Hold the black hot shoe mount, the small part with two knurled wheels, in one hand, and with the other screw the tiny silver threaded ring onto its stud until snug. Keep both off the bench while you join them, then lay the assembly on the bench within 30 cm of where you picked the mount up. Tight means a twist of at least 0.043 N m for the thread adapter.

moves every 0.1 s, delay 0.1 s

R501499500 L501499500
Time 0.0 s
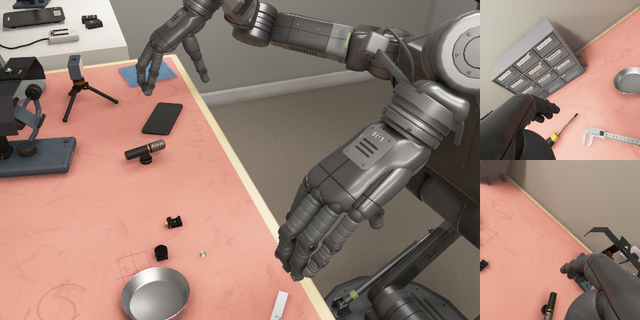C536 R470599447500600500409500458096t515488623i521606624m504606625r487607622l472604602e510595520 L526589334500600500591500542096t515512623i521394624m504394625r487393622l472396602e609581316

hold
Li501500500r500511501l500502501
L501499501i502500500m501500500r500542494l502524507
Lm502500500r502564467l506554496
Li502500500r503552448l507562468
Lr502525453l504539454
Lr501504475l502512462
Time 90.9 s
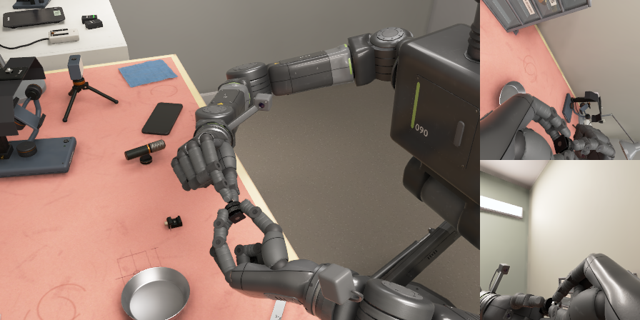C536 R497598362534529411447428456000t514537624i516555624m507544566r490541558l479540553e507621489 L500600354466477591584449518015t514470624i523442625m506440625r490457556l478458551e613622314

R500499501514513463500
R499499502514513463500m500501498r500501499l500501499
R499499502514512464500
R500499501513512465500
R500499501512510470500
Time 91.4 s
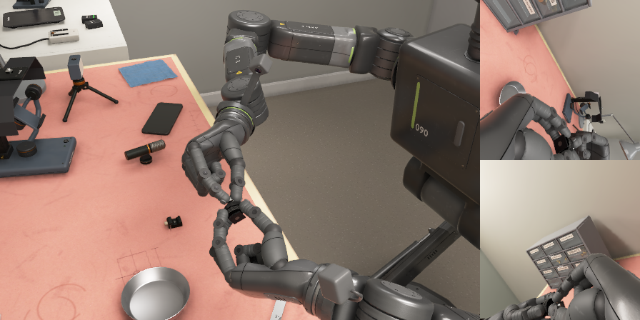C536 R497598362533529410407491463000t515538624i517554624m507545563r490542557l478541551e506587492 L500600354466477591584449518015t514470624i523442625m506440625r490457556l478458551e612622314

R501499501510508476500
R500499501506505486500
R501499501502502494500t502508497i501494498r500501499
Rt502504499i500498500
Rt501503499i500499500m500500502r500500501l500500501
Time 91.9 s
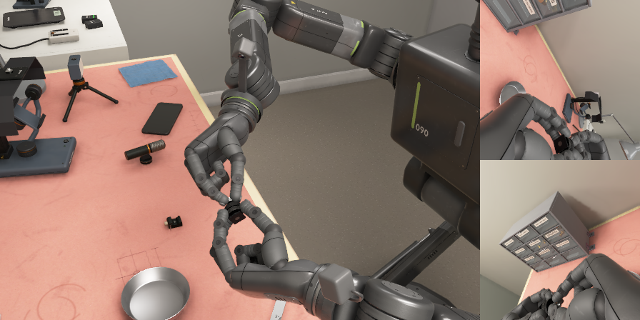C536 R497598362533529410406516471000t516538624i516555625m507545563r490543556l478541551e509576490 L500600354466477591584449518015t514470624i523442625m506440625r490457556l478458551e612622314

Rm500499503r500499502l501499502
Rt500502499i500498499m500500501r500500501l500500501
Rt500501500i500499500m500500498r500501499l500500499
Rt500499500i500501500m500500498r500501498
Rt500499500m500500499
Rt500498500i500502500
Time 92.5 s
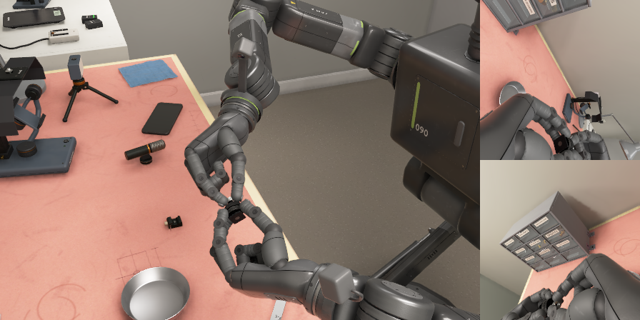C536 R497598362533529410406516471000t516536624i516556625m507544563r490543556l478541551e509576490 L500600354466477591584449518015t514470624i523442625m506440624r490457556l478458551e613622314

Rt501498500i500503500
Rt500497500i499505500
Rt500497500m500500502r500499502l500500501
Rt499497500m500498504r500498504l500499503
Ri500502500m499499507r500499503l501497504
Ri500501500m499500504r500499506l501498505
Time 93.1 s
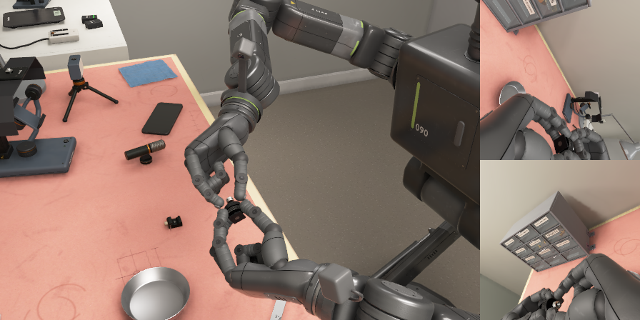C536 R497598362533529410406516470006t515532624i515562625m507543566r490541559l478541553e509576490 L500600354466477591584449518015t514470624i523442625m506440624r490457556l478458551e613622314

Rt500499500m500500503l501500503
R500499502499499503500m500500502r500499504l501500503
R500500501497497509500
R501500501494495516500m500500502r500500502l500500502
R501500501492493522500m500500502r500500502
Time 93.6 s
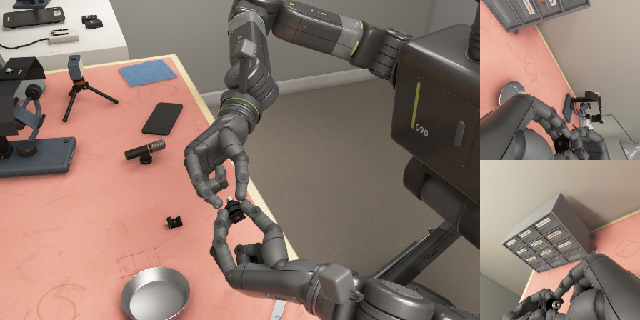C536 R497598362533530410406511469007t515531624i516563625m506543570r490540564l479539558e508578491 L500600354466477591584449518015t514470624i523442625m506440624r490457556l478458551e612622314

R500499501489490530500m500500502l500500502
R501498501486487538500m500500502
R501498502484486543500m500500502
R501498502483486545500m500501502
R500499502482485546500
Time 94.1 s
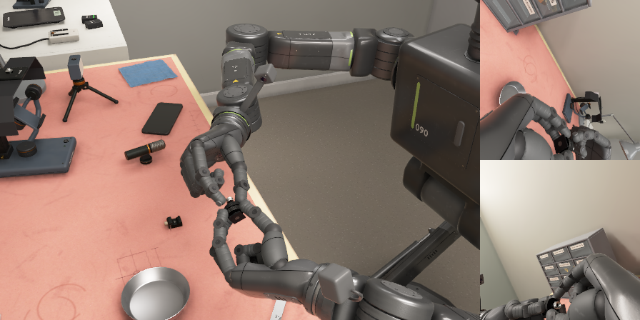C536 R498598361533530411423455456007t515531624i516563625m507543573r490540566l479539560e505603493 L500600354466477591584449518015t514470624i523442625m506440624r490457556l478458551e612622314

R500500502482485546500
R500501502483485546500
R500500501483485546500
R501499501483485546500
R502499501483485545500
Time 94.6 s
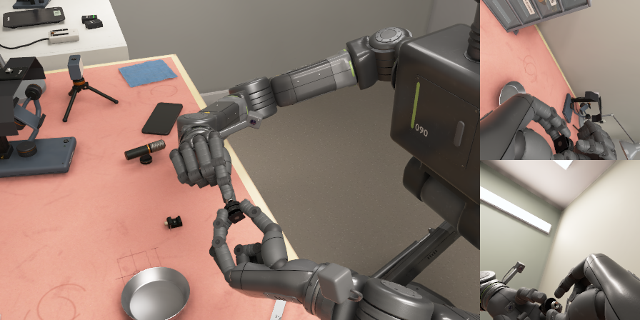C536 R497598361532530410500405468008t515531624i516563625m506544575r490540566l479539560e510628477 L500600354466477591584449518015t514470624i523442625m506440624r490457556l478458551e613622314

R502498502484486542500
R502498502486487536500
R502498502491491525500
hold
hold
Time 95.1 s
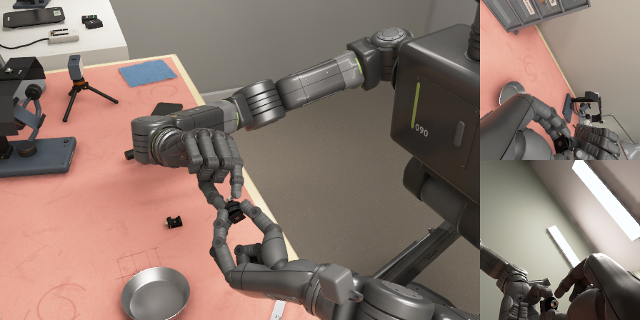C536 R497598361532529410558418494008t515531624i516563625m506544575r490540566l479539560e512618463 L500600354466477591584449518015t514470624i523442625m506440624r490457556l478458551e613622314

R501499503500500500500
hold
hold
Rt500502500i500498500
R500499501t500504500i500496500 Lt502476492
Rt500504500
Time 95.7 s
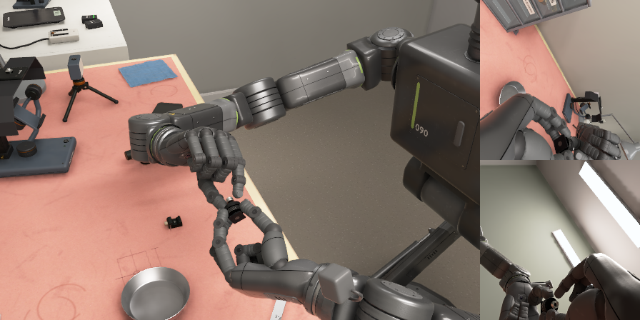C536 R497598362532529410558419495007t515531624i516562625m506544575r490540566l479539560e512618463 L500600354466477591584449518015t514470624i523442625m506440624r490457556l478458551e613622314

Rt500504500i500496500
Rt500504500i501496500
Rt500504500i501496500
Rt500499500i501495500
Rt500503499i500497499m500500499l500500499
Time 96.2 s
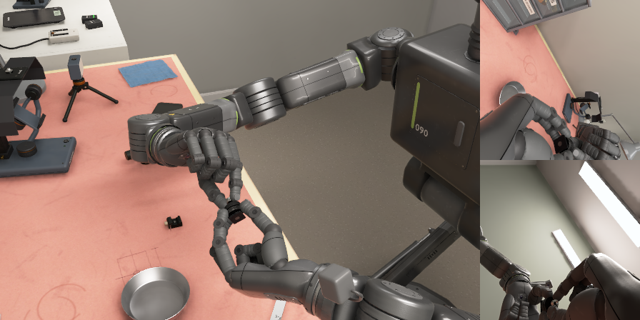C536 R497598361532529410558419495000t515536625i516558626m506544575r490540566l479539560e512618463 L500600354466477591584449518015t514470624i523442625m506440625r490457556l478458551e613622314

Rt501508497i501493497m500500497r500500498l500501498
Rt501513496i501491496r500500497l501500497
Rm500500497l501500497
Ri501491497m500500497r500500497l501500497
Rm500500497r500500497
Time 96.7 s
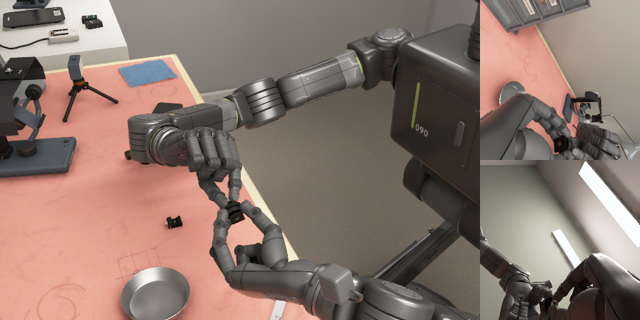C536 R497598362532529410558419495000t515537624i516555625m507544571r490540563l479539557e512618463 L500600354466477591584449518015t513470624i523442625m506440625r490457556l478458551e613622314

Rm500500497l500500498
Rm500500497r500500497l500500498
Lt504475491
R501499501500500499500m500500497r500501497l500501498
R501499501503502492500
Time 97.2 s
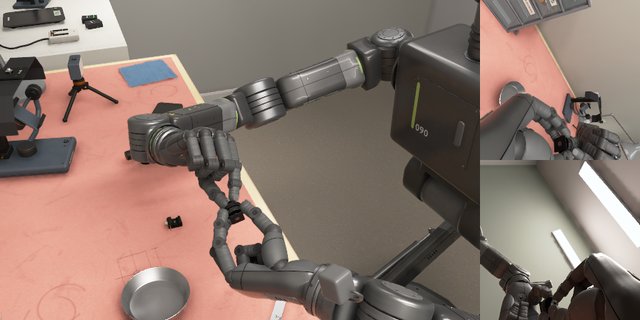C536 R497598362532529410558419495000t515537624i516555625m507544567r491540559l479539554e512618463 L500600354466477591584449518015t513470624i523442625m506440625r490457556l478458551e613622314

R501498501506506483500m500500497l500501498
R501499502509509474500t502511497m500500497r499501498
R501499502511511467500
R501499501512511464500
R501498501513512463500m500501499r500502499l500501499
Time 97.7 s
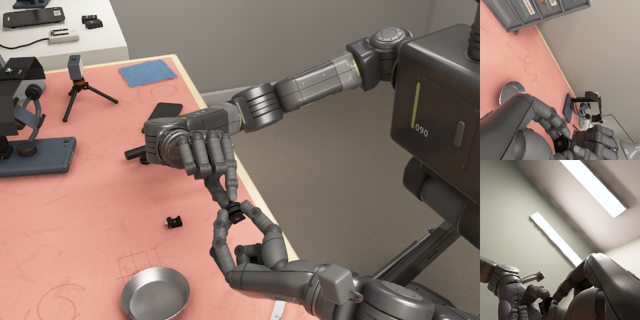C536 R497598362532529410521405477000t515537624i516555625m507544563r490541556l479541551e511628475 L500600354466477591584449518015t514470624i523442625m506440625r490457556l478458551e613622314

R501498501513512463500
R501499501513512463500
R501498500512512464500
R501498500513512464500
R501498500513512464500
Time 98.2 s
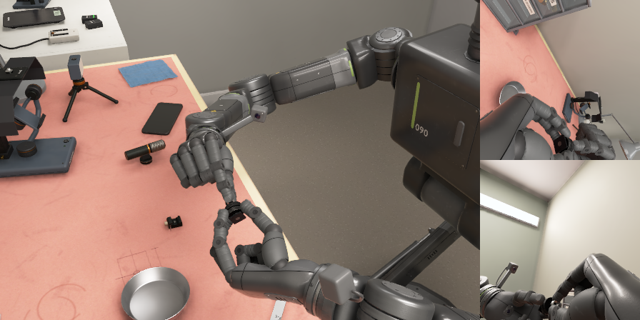C536 R497598361533529410463417459000t514537624i516555625m507545562r490543556l478542550e508625486 L500600354466477591584449518015t514470624i523442625m506440625r490457556l478458551e613622314

R500498501513512463500t504511496
R500498501513513463500
R500498501514513464500
R500498500514512464500e505431497
R500498500513512464500
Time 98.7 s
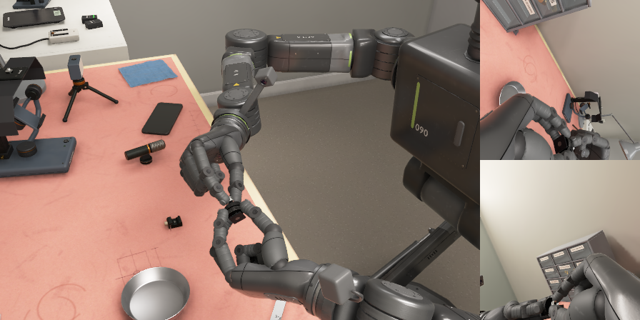C536 R497598362532529410413472460000t514537624i516555625m507545562r490543556l478542550e505593493 L500600354466477591584449518015t514470624i523442625m506440625r490457556l478458551e613622314

R500497500511510469500e510449491
R501497501509508476500e508466492 Lt505475491
R501497501506504486500
hold
R500497500
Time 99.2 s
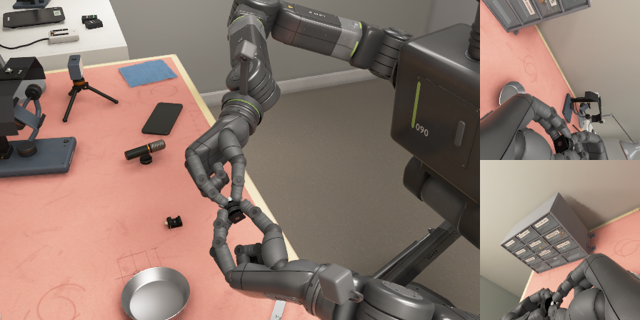C536 R497598362532529410406517471000t515537624i516555625m507545562r490543556l478542550e508578490 L500600354466477591584449518015t515470624i523441625m506440624r490457556l478458551e613622314

hold
hold
Rt502505499i501496499
Rt500499500i500499500
Ri500501500 Lt502475491m500510496
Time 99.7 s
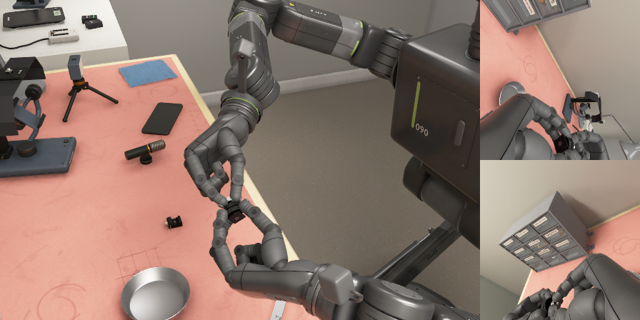C536 R497598361533529410406516471000t515537624i516556625m507545562r490543556l478542550e509577490 L500600354466477591584449518015t516470624i523441625m506440624r490457556l478458551e613622314

R501499501t500499500i500502500
Rt501499500i500502500
Rt501498500i500503500
Rt501495500i499505500m500499504r500498504l501498502
Rl500498505
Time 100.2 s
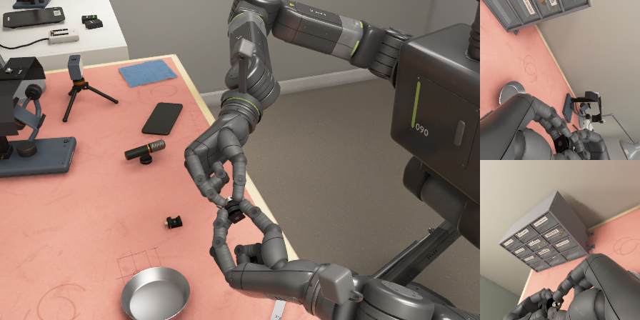C536 R497598361533529410406516471003t515534624i516559625m507545562r490543556l478542550e509577490 L500600354466477591584449518015t515470624i523441625m506440625r490457556l478458551e613622314

Rt500497500m500499508r500498507l500499504
Rm500500504l500499506
Ri500501500r500500504
Rm499500502r500500502l501499504
R501499502499500502500r500500502
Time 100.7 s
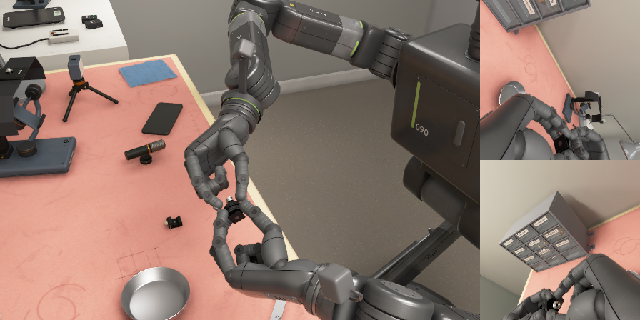C536 R497598361533529410406516471009t515530624i515563625m507544569r490541564l478539558e509577490 L500600354466477591584449518015t515470624i523441625m506440625r490457556l478458551e613622314

R501499501498499505500r500500502
R501499501496497511500m500500502
R501498501493494519500m500500502
R500499502489490529500m500500502
R500498501486487539500m500500502r500499500
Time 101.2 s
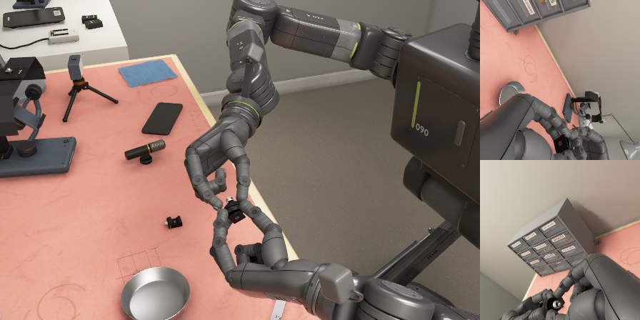C536 R497598361532529410406496465009t515530624i516564625m506544572r490541566l479539559e506588492 L500600354466477591584449518015t515470624i523441625m506440625r490457556l478458551e613622314

R500499502483485545500
R501499502482485547500
R501500502482485548500
R500499502482485548500
R500500502483485547500
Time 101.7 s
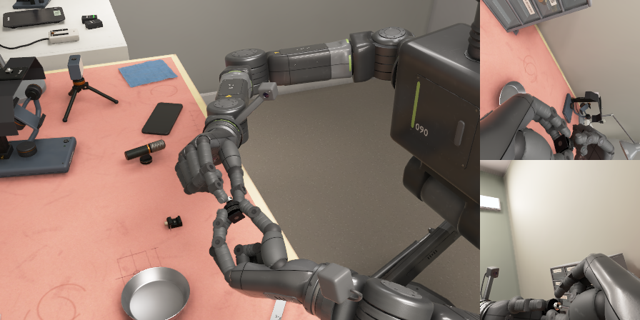C536 R498598361533529410443431456009t515530624i516564625m506544574r490540566l479539559e506616490 L500600354466477591584449518015t515470624i523441625m506440625r490457556l478458551e613622314

R500501502482485547500
R501500501482484547500
R501500501482484547500
R502498502484485544500
R502499502487488537500
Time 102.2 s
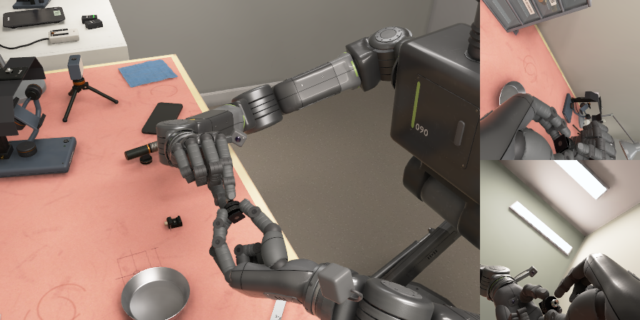C536 R497598361532529410531407481009t515530624i516564625m506544574r490540566l479539559e511625468 L500600354466477591584449518015t515470624i523441625m506440625r490457556l478458551e613622314

R502498503491491525500
R502498503496495512500
hold
hold
R501499501
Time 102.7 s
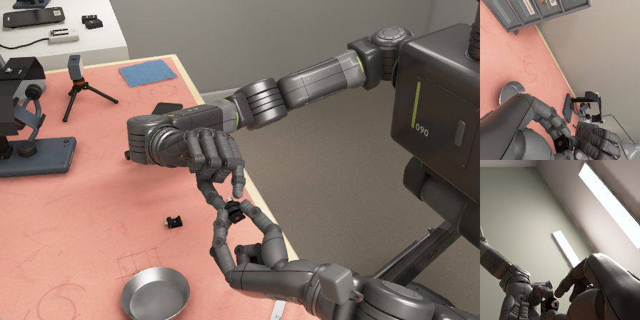C536 R497598361533529410558419496009t515530624i516564625m506544574r490540566l479539559e512618462 L500600354466477591584449518015t515470624i523441625m506440625r490457556l478458551e613622314

Rt500502500i500497500
R501498501t500504500i500495500
Rt500504500i500495500
Rt500504500i501494500
Rt500504500i501495500
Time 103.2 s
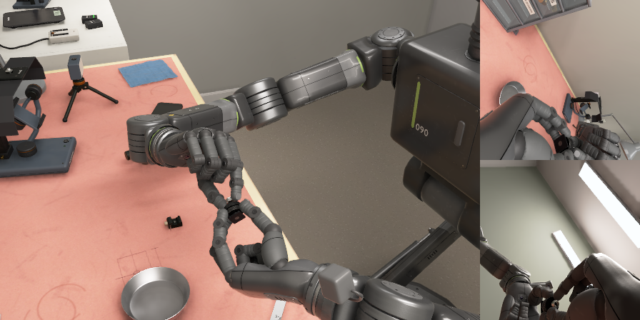C536 R497598361533529410558419495002t515534624i516558626m506544574r490540566l479539559e512618461 L500600354466477591584449518015t515470624i523441625m506440625r490457556l478458551e613622314

Rt500504500i501494500
Rt500501499i500497499
Rt501506498i501493497m500500499r500501499l500501499
Rt501510496i501490495m500500497r500500497l500500497
Rt501511497i502489496l501500497
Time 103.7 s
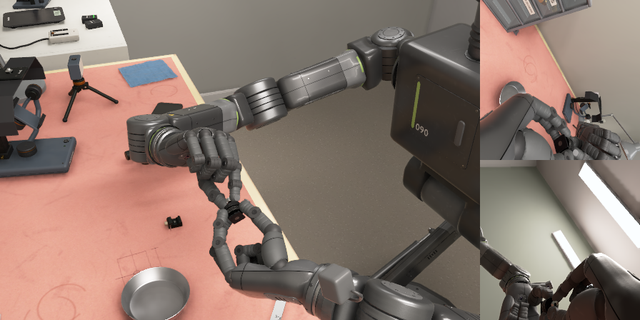C536 R497598361533529410558419495000t515535624i516555625m506544574r490540565l479539559e512618462 L500600354466477591584449518015t515470624i523441625m506440625r490457556l478458551e613622314

Rm500500497r500500497l501500497
Rt502511497m500500497r500500497l501501497
Rm500500497r500500497 Lt502476491
Rm500500497r500500497l500500498
Rm500500497r500500497l500500498
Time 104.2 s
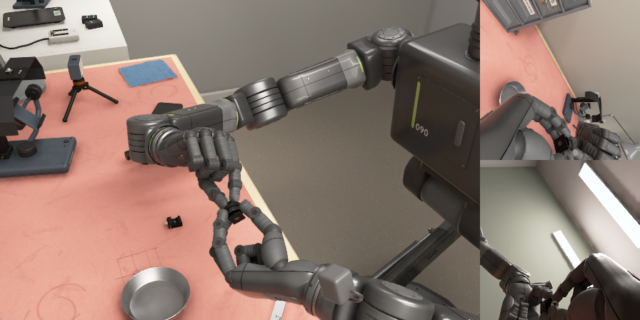C536 R497598361533529410558419495000t515536624i517555625m506544568r491540560l479540554e512618462 L500600354466477591584449518015t514470624i523441625m506439625r490457556l478458551e613622314

hold
R501499501500501499500m500500497r500501498l500501498
R501499501503503492500
R500499501506506483500m500500497
R500499501509509474500m500501498r499501499l500501499
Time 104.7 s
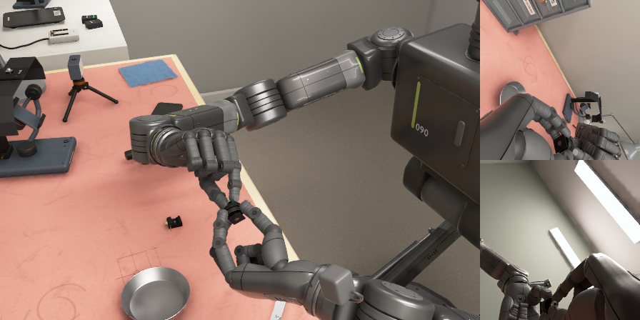C536 R497598361533529410549413490000t515536624i517555625m506544564r491541557l479540552e512621465 L500600354466477591584449518015t514470624i523441625m506439625r490457556l478458551e613622314

R501499501511511467500
R501499502513512464500
R501498501513512463500r500502499l500501500
R500498501513512463500
R501499501513512463500
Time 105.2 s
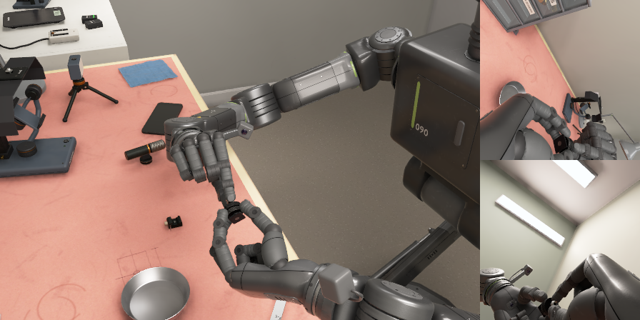C536 R497598361533529410489407465000t515536624i517554625m506545563r490543556l478542551e510629480 L500600354466477591584449518015t514470624i523441625m506439625r490457556l478458551e613622314

R501498500513512464500
R501498500513512464500
R501498500513512464500t504510496
R501498501513512463500
R500498501513512463500
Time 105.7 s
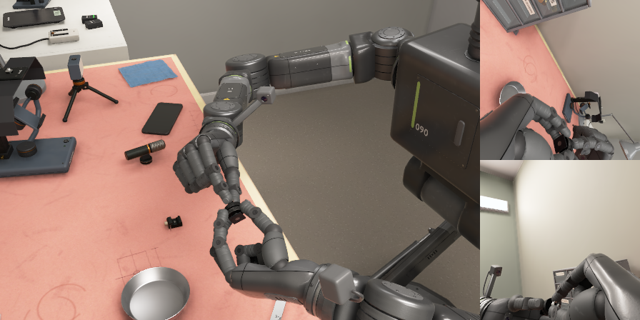C536 R497598361533529410436437456000t514536624i517555625m506545563r490543556l478542551e506616490 L500600354466477591584449518015t514470624i523441625m506439625r490457556l478458551e613622314

R499499501514512464500
R499499500514512464500
R500499500514512465500
R501499501512510469500e510453492 Le499501500
R501498501510508476500
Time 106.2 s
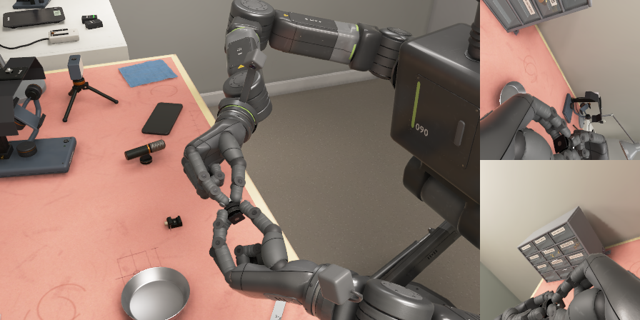C536 R497598361533529410406503466000t517537623i517554625m506545563r490543556l478542551e507581491 L500600354466477591584449518015t514470624i523441625m506439625r490457556l478458551e613622314

R501499501506504486500t500508498i501493497
Rt500504499i500497499 Lt504476491m500512494
Rt500503499i500498499m500500501r500499501l501499501
R501498501500500500500t500504499m500499502r500499502l501499502
Rm500499503r500499503 Lm499511495
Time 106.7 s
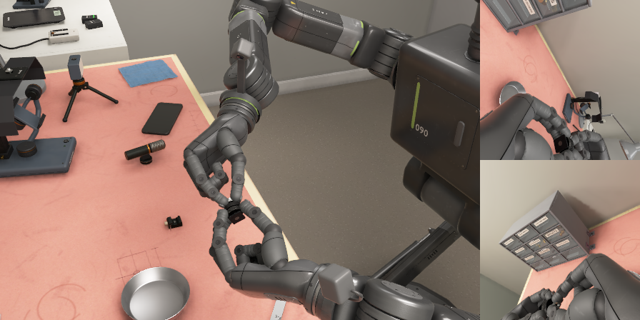C536 R497598361533529410406516470000t516536624i517554625m506545564r490542557l479541552e509576490 L500600354466477591584449518015t514470624i523441625m508439625r490457556l478458551e612623314

Rl500499502
Rt500502500i500499500m500500501r499500500l500500501
R501499501t501500500i500499500m500501498r500500498l500500499
Rt500499500i500501500m500500498
Rt500498500i500501500m500500499
Rt500498500i500503500
Rt500497500
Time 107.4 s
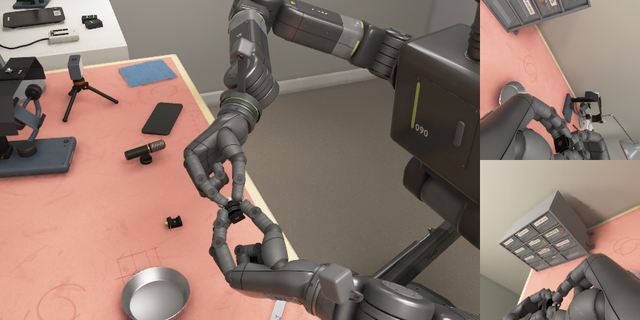C536 R497598361533530410406516471001t516534624i516556625m506544564r490542557l478541552e509576490 L500600354466477591584449518015t514470624i524441625m508439625r490457556l478458551e613623314

Rt500497500i499504500 Lt505475491m498511495
Rt500499500i499505500m500500502r500500502l500500501
Rt499499500
Ri499503500m500497505r500499506l501499505
Rt499499500m500498505l500499504
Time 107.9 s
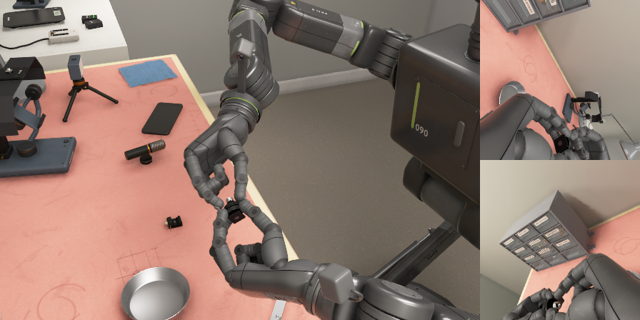C536 R497598361533530410406516471006t516531624i516562625m506544567r490541560l478540554e509576490 L500600354466477591584449518015t515470624i524441625m506440625r490457556l478458551e612623314

Ri500501500
R501499501499499502500i500501500m500500502r500500502l500500502
R501500501498498505500m500500502r500500502
R501500501496496511500m500500502l500500502
R501499502493494519500r500500502
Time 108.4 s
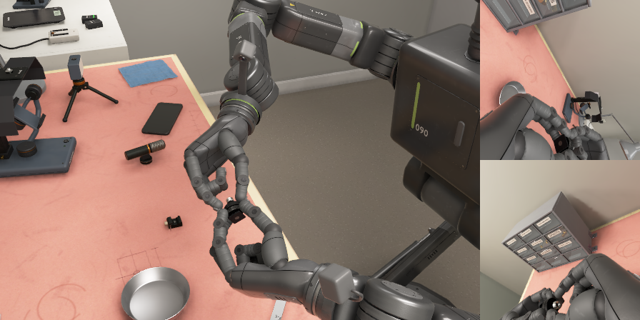C536 R497598361534530411406509468007t515531624i515563625m507542572r490541565l478540558e508579490 L500600354466477591584449518015t516470624i524441625m506440625r490457556l478458551e612623314

R501499502489491529500m500501502l500500501
R501499502485487538500l501499501
R501499501483485545500 Lt503476491
R501499501482484547500
R500499502482485547500
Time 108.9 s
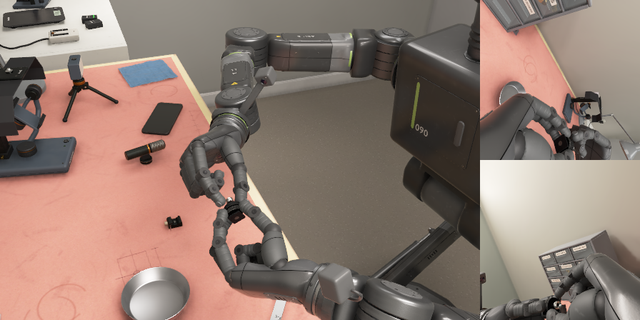C536 R498598361534530411430444455008t515531624i515564625m507543574r490541566l479539560e505608491 L500600354466477591584449518015t515470624i524441625m506440625r490457556l478458551e612623314

R500500502482485547500
R500500502482485547500
R500500502482484547500
R500500502482484547500
R501500502482484547500
